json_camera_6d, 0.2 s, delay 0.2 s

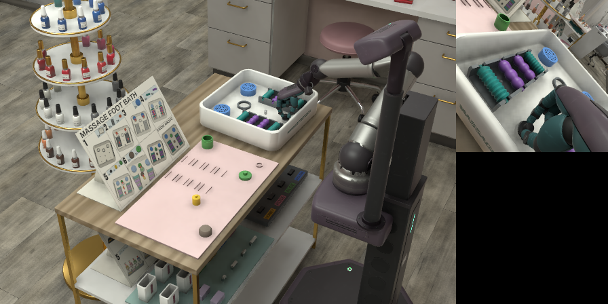R 224 -145 2554, 0 80 60, -97 -14 18, 2, tips 16 35 124, 16 60 125, 6 45 63, -11 43 55, -22 42 51. Base. Camera 1474, 0 -80 -60
{"arm": {"position": [0.224, -0.145, 2.554], "rotation": [-0.225, 0.582, -0.782, -0.974, -0.136, 0.179], "gripper": 0.002, "thumb": [0.016, 0.035, 0.124], "index": [0.016, 0.060, 0.125], "middle": [0.006, 0.045, 0.063], "ring": [-0.011, 0.043, 0.055], "little": [-0.022, 0.042, 0.051]}, "base": [0.000, 0.000, 0.000]}

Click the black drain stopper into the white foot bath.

{"arm": {"position": [0.224, -0.148, 2.551], "rotation": [-0.225, 0.582, -0.782, -0.974, -0.137, 0.179], "gripper": 0.002, "thumb": [0.015, 0.034, 0.124], "index": [0.016, 0.060, 0.125], "middle": [0.006, 0.045, 0.063], "ring": [-0.011, 0.044, 0.055], "little": [-0.022, 0.042, 0.050]}, "base": [0.000, 0.000, 0.000]}
